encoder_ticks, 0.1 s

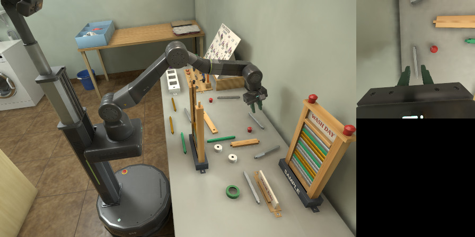R joints 0 64 37 2 64 -99, 827 -58 120, 26 4 -97, -96 -14 -26, 28. Torso joints 444. Base. Camera 361 -923 814, 3 79 -62, 99 -11 -9
2049,2775,2470,2075,2778,922,28,444,0,0,2048

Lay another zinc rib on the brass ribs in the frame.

2048,2782,2467,2075,2774,922,28,443,0,0,2048
